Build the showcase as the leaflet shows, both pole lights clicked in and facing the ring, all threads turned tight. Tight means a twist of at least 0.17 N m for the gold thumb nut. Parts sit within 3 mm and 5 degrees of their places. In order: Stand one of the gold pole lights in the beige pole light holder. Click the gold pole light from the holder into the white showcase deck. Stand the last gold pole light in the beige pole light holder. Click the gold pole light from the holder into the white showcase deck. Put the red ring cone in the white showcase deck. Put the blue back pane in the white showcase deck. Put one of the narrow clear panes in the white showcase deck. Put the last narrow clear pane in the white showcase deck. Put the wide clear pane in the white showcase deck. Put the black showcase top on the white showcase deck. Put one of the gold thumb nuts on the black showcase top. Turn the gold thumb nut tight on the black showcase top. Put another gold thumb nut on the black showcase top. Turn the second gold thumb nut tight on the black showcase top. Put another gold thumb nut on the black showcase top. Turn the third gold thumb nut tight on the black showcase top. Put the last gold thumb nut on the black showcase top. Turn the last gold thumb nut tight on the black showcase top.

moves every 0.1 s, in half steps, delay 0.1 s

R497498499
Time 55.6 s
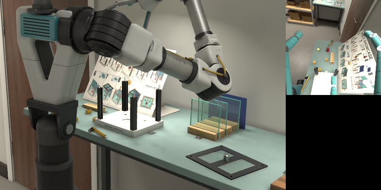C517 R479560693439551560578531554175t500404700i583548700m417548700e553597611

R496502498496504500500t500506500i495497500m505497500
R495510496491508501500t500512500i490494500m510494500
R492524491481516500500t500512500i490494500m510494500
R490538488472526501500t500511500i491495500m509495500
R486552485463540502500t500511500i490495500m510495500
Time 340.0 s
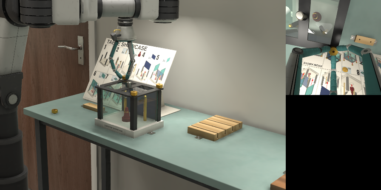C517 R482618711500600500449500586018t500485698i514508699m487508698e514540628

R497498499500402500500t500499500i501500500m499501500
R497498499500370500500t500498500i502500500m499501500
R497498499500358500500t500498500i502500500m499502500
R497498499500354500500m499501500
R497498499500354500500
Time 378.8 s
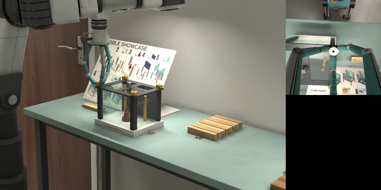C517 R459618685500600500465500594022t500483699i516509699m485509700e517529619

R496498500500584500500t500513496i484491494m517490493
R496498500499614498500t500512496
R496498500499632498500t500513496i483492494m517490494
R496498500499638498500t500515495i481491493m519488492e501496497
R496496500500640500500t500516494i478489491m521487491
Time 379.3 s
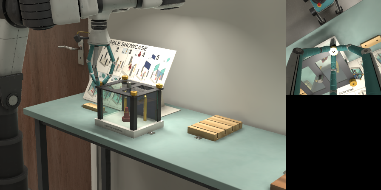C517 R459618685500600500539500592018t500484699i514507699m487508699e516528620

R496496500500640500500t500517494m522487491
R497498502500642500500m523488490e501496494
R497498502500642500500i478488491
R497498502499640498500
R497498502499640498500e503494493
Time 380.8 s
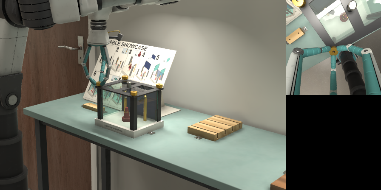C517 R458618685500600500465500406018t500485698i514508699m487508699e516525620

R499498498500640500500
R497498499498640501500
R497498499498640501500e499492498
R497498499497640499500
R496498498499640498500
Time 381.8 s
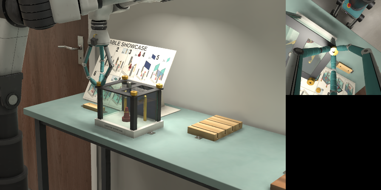C517 R459618685500600500422500562018t500485698i514508699m487508699e515522620

hold
R496498500500498500500t500512496i482491493m517490493
R496498500500486500500t500504499i494497498m506496498
R496498500500446500500t500499500i501500500m499500500e503498493
R497498499500400500500t500499500i501501500m499501500
R497498499500370500500t500499500i502500500m499501500
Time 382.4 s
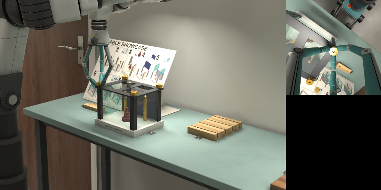C517 R459618685500600500412500548021t500483699i515509699m485508699e515522621

R497498499500358500500t500498500i502500500m499502500
R497498499502354499500t500497500i502501500m498502500e503508493
R496498500502354499500i501501500
R497498499502354499500t500498500i501501500m498501500
R497498499500354500500t500498500i501501500m498501500e505508492
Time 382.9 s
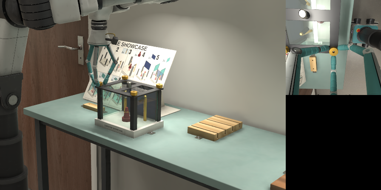C517 R459618685500600500416500446027t500480699i518510699m483510699e516524620

R497498499500354500500
R496498500500354500500
R496498500502354499500i501500500m499500500e503506493
R497498499502354499500t500499500
R497498499500354500500t500499500
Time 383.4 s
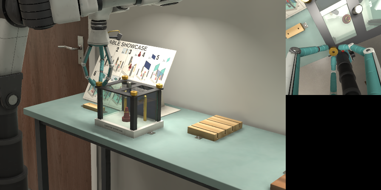C517 R459618685500600500511500401031t500478699i519511699m481511699e516525620

R497498499500354500500t500499500e503506493
R497498499500354500500t500500501
R497496499500354500500
R497498499500354500500
R496498500501354502500e503508493
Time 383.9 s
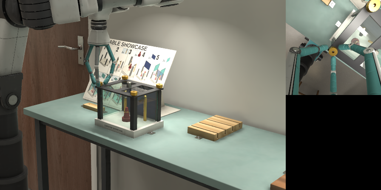C517 R459618684500600500594500465032t500477700i520511699m481511699e516527620

R496498500501354502500
R497498499500354500500
R497498499502354499500e501502494
R497498499502354499500
R497498499500354500500
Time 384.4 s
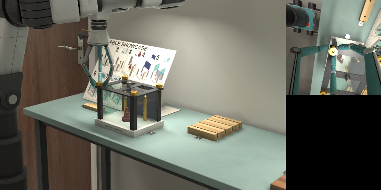C517 R459618685500600500573500568032t500477700i520511699m481511699e516528620

R497498499500362500500
R498498501500404500500
hold
R496498500500484500500
hold
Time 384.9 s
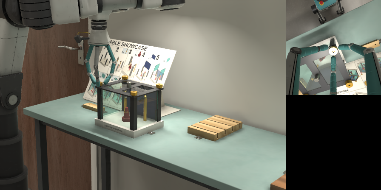C517 R459618685500600500507500600032t500477700i520511699m481511699e516529620

hold
R497498499
Rt500503499i498499500m502499500
R497498499500502500500t500506499i496498500m504498500
R497498499500504500500t500505500
R497498499500508500500t500504500i496498500m504498500
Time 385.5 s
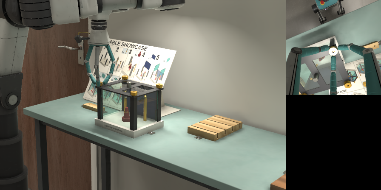C517 R459618685500600500506500600024t500482699i516509699m484509699e517529619

R497498499500512500500t500501499i497499499m503498499e501494494
R497498499500530500500t500509496i487493495m512493495
R497498502499552498500t500516494i480489491m520488491
R496498500499584498500i480489492
R497496499499610498500i479490492
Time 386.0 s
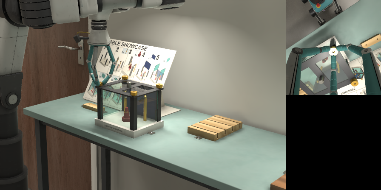C517 R459618685500600500528500596018t500484698i515507698m487508698e516528620

R497496499500626500500i479491492e502496492
R497496499500632500500m518488492
R498496501500634500500i479492492
R498496501500634500500e500494496
R497496499500636500500
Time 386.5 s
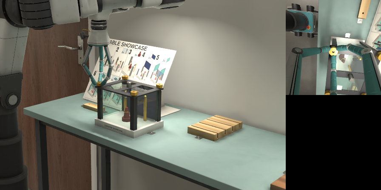C517 R459618685499600500595501533018t500484698i514507698m487508698e516528620

R497496499499636498500
R497496499499636498500t500517494i477490491m522486490
R497496499499634498500e501494497
R497496499500634500500
R497496499500634500500t500514496i481493493m518489493e500492496
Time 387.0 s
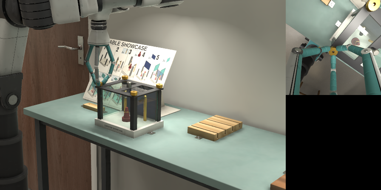C517 R459618685500600500570500429018t500484698i514507698m487508698e516527620

R497496499500636500500
R497496499499636498500m518488492
R497496499499636498500t500513496m519488492e499490498
R497496499500634500500
R497496499500634500500
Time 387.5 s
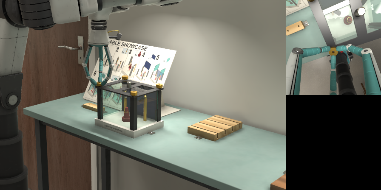C517 R459618685500600500485500401018t500485698i513508698m486508698e516526620

R497496499500634500500
R497496499500636500500e497490499
R496496500500628500500
R496496500500590500500
Ri479493492m517485492
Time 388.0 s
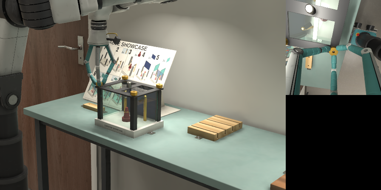C517 R459618685500600501407500463018t500485698i515505698m488510698e516523620

Rt500515494i474494490m519482490
R497496499499504498500t500517494i471494489m521480489
Rt500520493i468492487m524478487
Rt500519493i468493487
R497496499500506500500i467493487m523477487
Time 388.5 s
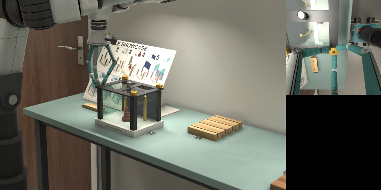C517 R459618685500600500405500469017t500486698i515505698m489510698e515523621

R497496499500528500500
R497496499500554500500
R497496499500574500500i467494487m523476486
R497496499500576500500
R497496499500556500500i466496486m522475486
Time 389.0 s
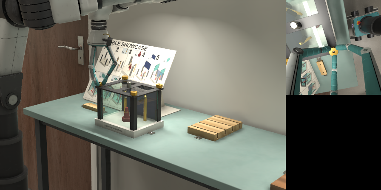C517 R459618685500600500400500506017t500486698i515504698m489511698e515523620

Ri465498486m522473486
Rm521471486
hold
Ri470490487m519471486
hold
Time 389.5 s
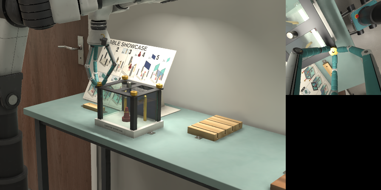C517 R458618685500600500402500518017t500485698i511510698m490511698e515523620

hold
R497496499500546500500i471489487m519470486e500492496
R497496499500584500500
R497496499500578500500
R497496499500546500500
R499496498i470492487m516469486
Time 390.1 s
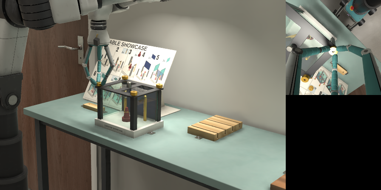C517 R458618685500600500414500551017t500484698i513508698m491511698e515522621

hold
Ri470493488m514467487
Rt500516495i478493492m515479490
Rt500505499i492498498m504492498
Rt500499500i500501500m499500500
Ri500501500m498500500
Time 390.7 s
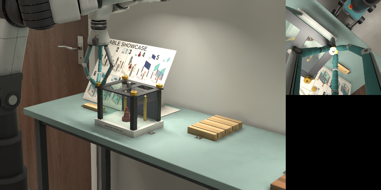C517 R459618685500600500416500555020t500483698i515508699m492513698e515522620

Rt500498500i500501500m497499500
Rt500498500i501501500m498499500
Rt500494500i505503500m493501500
Rt500488500i511507500m483503500
Rt500483501i514509501m479506501
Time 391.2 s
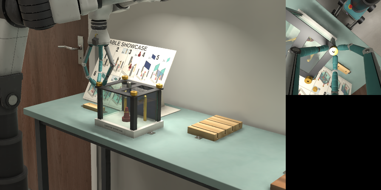C517 R459618685500600500417500556036t500475698i521512699m482515699e515522620

Rt500481501i516510501m481507501
Rt500484501i514508501m486507501
Rt500491500i509505500
Rm496502500
hold
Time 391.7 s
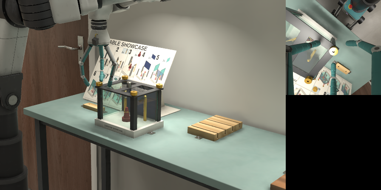C517 R459618685500600500417500556080t500453699i540523700m460524700e515522620

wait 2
R502478496503486498500
R510458494507470493500
R523438488513444487500
R535430480518422479500e513460423
R546424476521400470500e513458404
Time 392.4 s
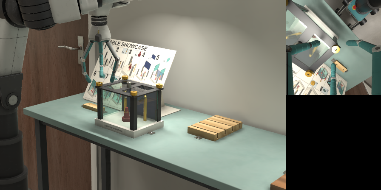C517 R461613684503600504409501542080t500453699i540523700m460524700e516519616

R554420473520386464500e510464389
R556424472516380454500e507472387
R557430474511382450500e503482385
R549440476507394451500e499490397
R542450480503410453500e498498407
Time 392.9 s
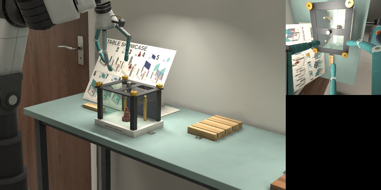C517 R475595679518594529415530456080t500453699i540523700m460524700e518511590

R531462485501430461500
R522474491500450469500
R511484495498472482500
hold
hold
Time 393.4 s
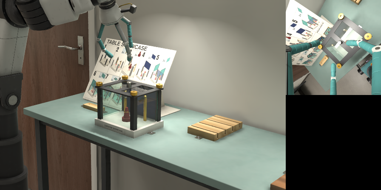C517 R482588677525588539450547427080t500453699i540523700m460524700e517511580

hold
hold
hold
hold
hold
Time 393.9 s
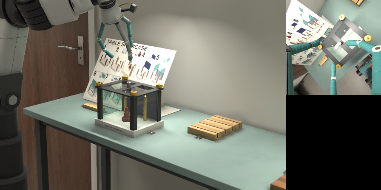C517 R482588677526588539451547426080t500453699i540523700m460524700e517510580

hold
hold
hold
hold
hold
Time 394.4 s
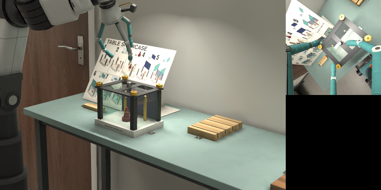C517 R482588677526588539451547426080t500453699i540523700m460524700e517511580

done
